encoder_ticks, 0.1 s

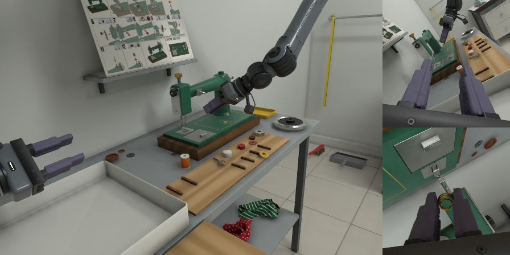R joints -19 48 -65 97 38 -1 59, 229 -197 152, 74 36 -57, -15 91 39, 21. L joints 2 51 -85 50 62 93 -156, 153 327 225, 1 -100 0, -72 -1 -69, 38. Torso joints 690. Base. Camera -373 507 449, 66 -66 -36, -73 -68 -7
1826,2589,1304,3147,2481,2035,2715,21,2071,2631,1085,2613,2752,3108,277,38,690,0,0,2048

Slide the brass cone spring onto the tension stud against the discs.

1801,2558,1310,3118,2552,2085,2784,20,2070,2630,1087,2611,2750,3110,275,38,690,0,0,2048
